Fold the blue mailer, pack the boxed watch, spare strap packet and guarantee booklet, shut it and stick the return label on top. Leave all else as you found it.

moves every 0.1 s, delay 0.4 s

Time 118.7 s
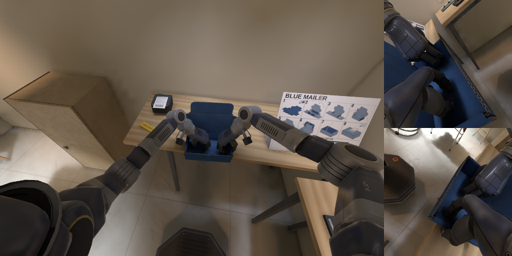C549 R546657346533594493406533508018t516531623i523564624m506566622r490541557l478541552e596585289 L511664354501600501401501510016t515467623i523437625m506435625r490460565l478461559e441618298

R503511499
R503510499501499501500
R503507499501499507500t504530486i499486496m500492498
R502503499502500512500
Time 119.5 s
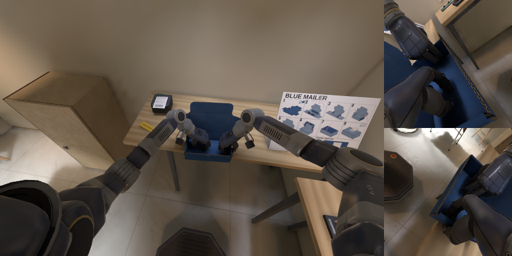C549 R547658345526597498404526508005t516539621i522558623m506559621r490543556l478542551e599588284 L510664354501600501401501511016t515467623i523437625m506435625r490460565l478461559e441618297

R500502499500500502500
hold
hold
R501506497
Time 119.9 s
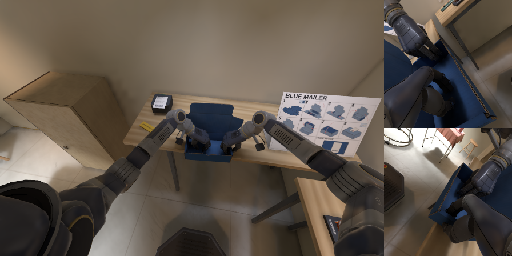C549 R548658345511599500401511508004t516541621i524559625m506560623r490543556l478542551e602592279 L510664354501600501401501511016t515467623i523437625m506435625r490460565l478461559e441618297

R501510497t501521491i494486494m498492496
R501513497t500516494i495488496m498494497e497503500
R502517498499499500500t500514495i496492497m499498499e497504500
R503520499t501512496i499494498m500500501
R504521498499500500500t501511497i499495499
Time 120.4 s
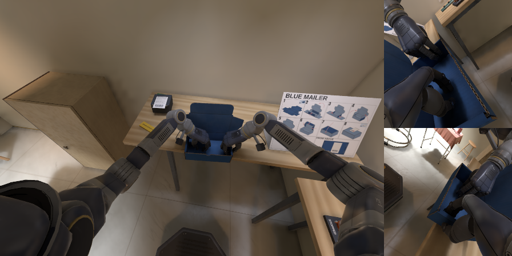C549 R547658345510600500401509509003t517540621i526558624m507559622r490543556l478542551e602593279 L510664354501600501401501511016t515467623i523437625m506435625r490460565l478461559e441618297

R504521498t501510497i499496499m500501501
Rt501510497i499497500m500502501
Rt501510497
Rt500507498i500499500r500500502
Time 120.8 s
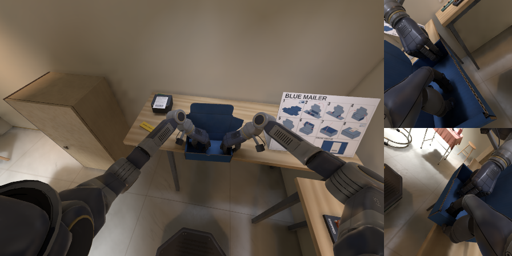C549 R547660346509600501401509508005t516537623i523557624m506558622r490543554l478542550e602593280 L511664354501600501401501510016t515467623i523437625m506435625r490460565l478461559e442618298

Rt500503499m500499499r500500501
Rt500499500i500501500r500500501
hold
Rm500499500r500500501
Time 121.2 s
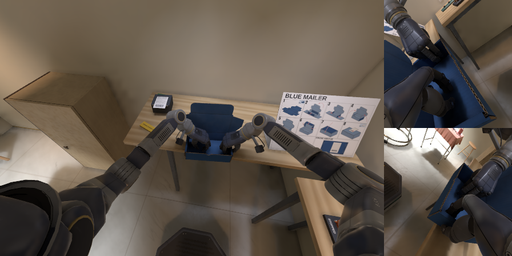C549 R547660346509600502401509507007t516536623i523556624m506560623r490543553l478542550e602594280 L511664354501600501401501510016t515467623i523437625m506435625r490460565l478461559e442618298

hold
hold
R508512497i500501499
R508508497t500501499i500503500m500502500r500500503
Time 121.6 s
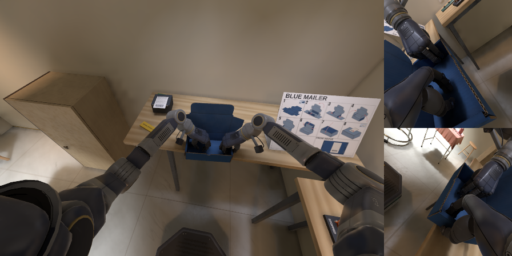C549 R547660346509600502401509507010t516532624i523557624m506559622r491542551l478542550e602594280 L511664354501600501401501510016t515466623i523436625m506435625r490460565l478461559e442618298

R507503497497501501500r500501503
R506499498498501500500m500502500r499501503
R504496499t500499500i500501500r499501504
R502495499
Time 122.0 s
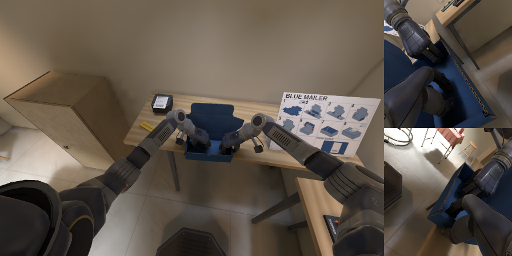C549 R547660346510599502401510507011t516532624i523557624m506558622r491542550l478542551e602593280 L511664354501600501401501510016t515466623i523436625m506435625r490460565l478461559e442618298

R501496500r500500501
Rr500500499
hold
hold
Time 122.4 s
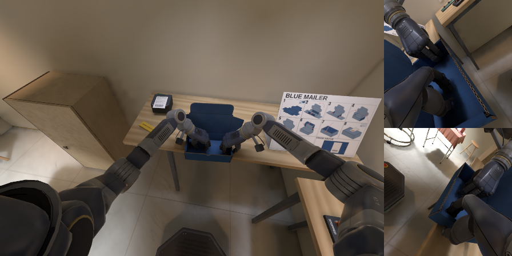C549 R547659345511599500401511507013t516532623i523561624m506561623r490544554l478542551e602592279 L510663354501600500401501511016t515467623i523437625m506436625r490460565l478461559e441618297

R500501499507500499500i500498499m500499500r500500499 L497504498
R500502498513500499500m500498500e512503484 L496498498
R499501497512500499500i500498499 L495485498
R499500497508500500500i500498500m500499500 L495471499t500502500i500499500m500499500r500500501l501500501
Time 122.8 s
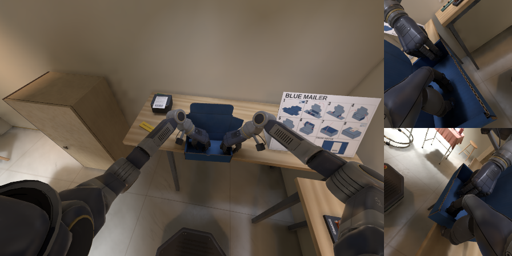C549 R547658345510599500401510507014t516532623i523561624m506561623r490543554l478542551e602592279 L510664353501600501401501511016t515467623i523437625m506436625r490460565l478461559e441618297

R499500497504500500500t500499500i500501500m500501500r500499500l500500501 L494461499t500502500
Rt499498500i501504501m500503501r500498504l500499504 L493459498
Rt499498501m500504502r500498507l500499503 L486468496503500502500
Rt499498501i501504502m500504502r500499505l501498505 L478480493507499503500
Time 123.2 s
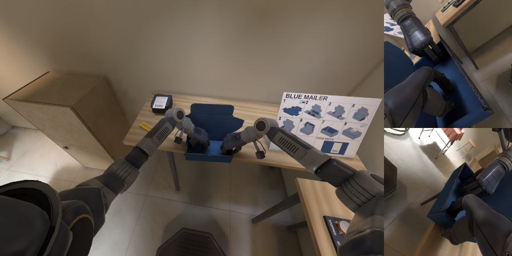C549 R547659344511598516401510509012t516532623i523559623m506559623r490543554l478542551e606594272 L508658353500600500401500510021t515471624i523435625m506435625r490460565l478461559e439617297

Rr500499507l501499502 L472491490510498504500
Rl501498503 L471500488511497505500e482513479
Rr500499505l501499503 L478511490508498505500
L488519495504499503500
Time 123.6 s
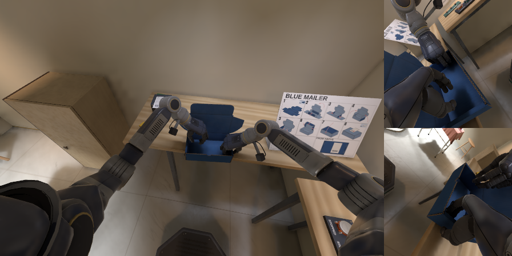C549 R547659344512598517401510509019t515529624i524563625m506563624r490541560l478540554e606594271 L502644351497600506401497510023t515472624i523434625m506434625r490460566l479461559e435617296

L496525498t500496500i500502500m500501500r500500499l500500499
Rl500500501 L499527499t500499500i500501500r500500501l500501500
L500525499t500497500i500502500r500499500
L499521499t500501500i501500500r500500501l500500501
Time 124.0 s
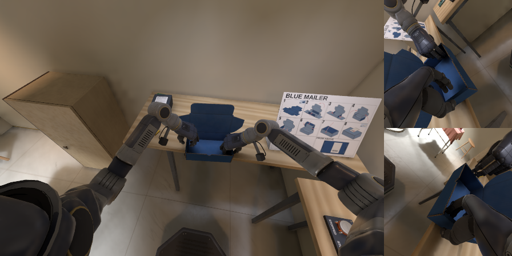C549 R547659344512598517401510509020t515529624i524565626m506564625r490540565l479538558e607594272 L493647349491598518401490506023t515472624i523434625m506434625r490460566l479461559e430622287

L499511499
Rr499501501 L500503499i500499500
hold
Rt500504500i500495500m500497501 Lt500497500i500504500m500503500
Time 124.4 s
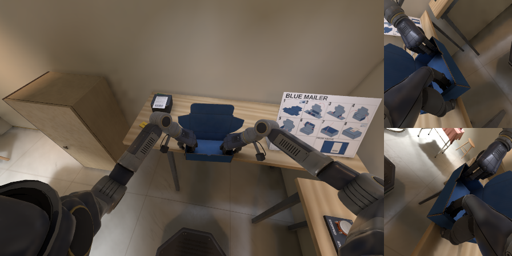C549 R547659344512598517401510509020t515529624i524565626m506564625r490540565l479538559e606594272 L492657349491598518401490506020t515470624i523436625m506435625r490460566l479461559e431625284

Rt500505500i500494500m500496501r500500501 Li500505500m500504500
Rt500505500i500493500m500495500 Lt500496500i500505500
Rt500505500i500493499m500494499 Lt500497501i500505500m500504501
Rt500504500i500493500m500494500 Lt500497501i500501500m500504501r500500501
Rt500504500i499499499m500495500 Lt500496500m500505500
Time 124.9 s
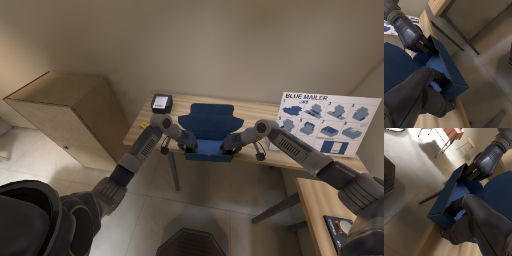C549 R547659345512598517401510509017t515530624i524562626m506563626r490540566l479539559e606594272 L492659349491598518401490506018t515470624i524437625m506437625r490460565l479461560e431625283

Rt500503499i499497499m500500499 Lt500494500m500499500
Rt501509497i498495498m500498498r500500498l500501499 Lt500494500
Rt501514495i498492497m500496497r500500497l501500497 Lt500495500
Rt501514495m500494497l501501497 Lt500496498i499504499m500505498l500500499
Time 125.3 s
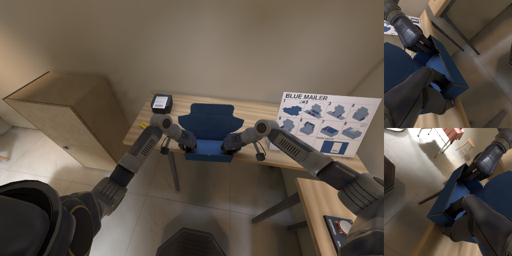C549 R547659345511598517401510509007t515535625i525556627m506557626r490540566l479539559e606594272 L493659349491598518401490506011t515466625i524440626m506441626r490460565l479461560e431625283

Rt501514495i499491497m500494497r500500497 Lt501491496i499507498m499508497r500499498l500500497
Ri499491497r500500497l501501498 Lt501486494i499509497m499510496r500500497l501500497
Rl500500498 Lm499508497r500500497
Rr500500497l500500498 Li499507498r500500497l501499497
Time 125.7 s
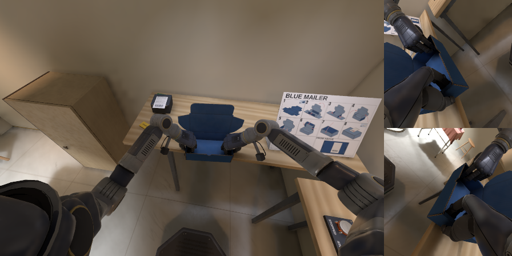C549 R547659345512598517401510509005t515536624i523556626m506557625r490540564l479539557e606594272 L492658349491598518401490506008t515462625i524440626m506439626r490460565l479461560e431625283

Lr500500497
Rm499494498r500501497l500501498 Lr500500497l500500498
Lr500500497l500500498
hold
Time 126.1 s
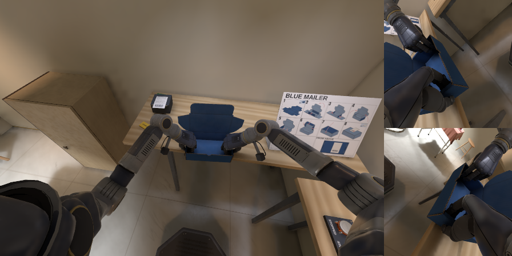C549 R547659344512598516401510509005t515536624i524556626m507557625r490540561l479540555e606594272 L492659349491598518401490506005t515462624i524442625m506442625r490460563l479461557e431625283

Rr500501498l500501498 Lr500499497l500499498
hold
R499499498
Lr499499499l500499499
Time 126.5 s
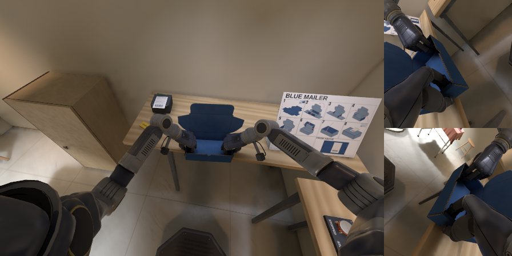C549 R547659344512598517401510509005t515536624i524556626m506557625r490541558l478541552e606594272 L492659349491598518401490506005t515462624i524442625m506442625r490460559l479460554e431625283

Rr500502499
hold
hold
R497499504 L497500504
R494499509500501500500 L494500510500501500500
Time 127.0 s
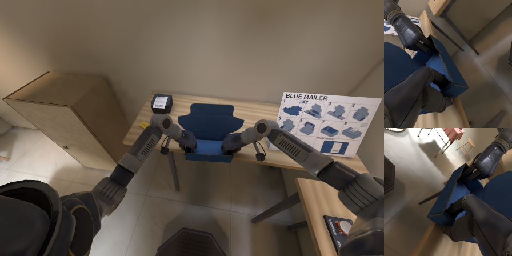C549 R547659344512598517401510509005t515536624i524556626m506556625r490542556l478541551e606594271 L492659349491598518401490506005t515462624i524442625m506442625r490458556l478459552e431625283

R492499514 L492500516
R490499517500501500500 L490500520500502500500t501490497i499505498m500505498r500499499l500500499
R489500518500502500500 L489500522
R489499518 L489500522501501500500
R490499517501502500500 L490500521501502500500t501488496i498506498
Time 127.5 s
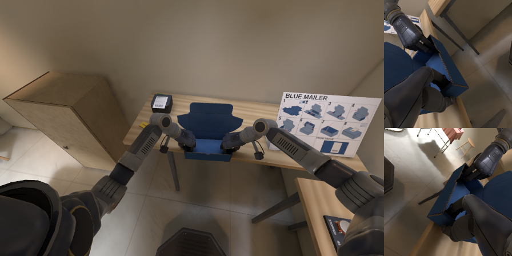C549 R546659346512598516401510510005t515536624i524556626m506556625r490543556l478541551e605594274 L491659351491598518401490506005t515462624i524442625m506442625r490458556l478458551e431624284

R490499517 L490500521t501489496i498505498
R489499517500502499500e483494517 L489500521500501500500t501490497
R489499518500502499500e482493516 L489500521500502500500
R490499518501502500500e481495515 L490500521t501489496
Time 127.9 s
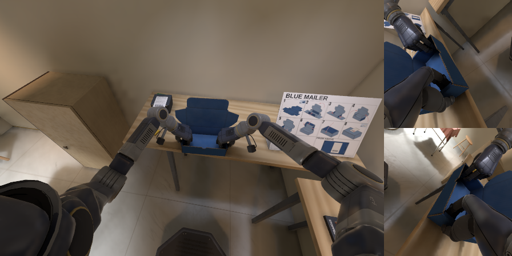C549 R541659355512598516401510512005t515536624i524556626m506556625r490543556l478541551e597593282 L487659362492598518401490509005t515462624i524442625m506442625r490457556l478458551e430619292

R490500517 L490500521501502500500t502487495i499506498m500506498
R490500517500501500500 L490500521t502486495i499507498
R490499516500502500500 L490500521500501501500
R492499514 L491500517500501501500m500507497
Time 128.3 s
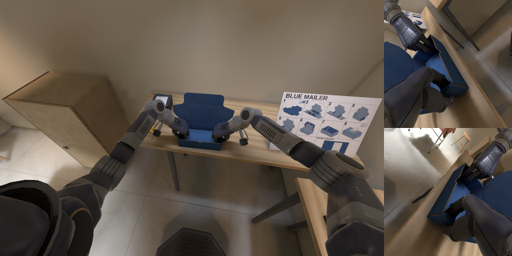C549 R537659363513598515402510515005t515536624i524556626m506556625r490543556l478541551e592592287 L483659370492598518401490512006t515462624i523442625m506442625r490457556l478458551e431614298

R494499511 L494500512500501500500
R497499505 L497500505t501488496i499506498m499506498
L499500500t501486495i499507498m499507498
hold
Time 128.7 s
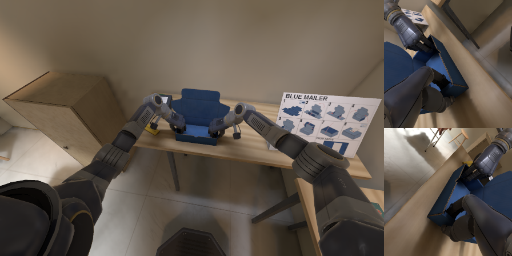C549 R532659371513598515402510518005t515536624i524556626m506556625r490543556l478541551e581590294 L478659381492598518402490514005t515462624i523442625m507442625r490457556l478458551e434605307

hold
hold
hold
hold
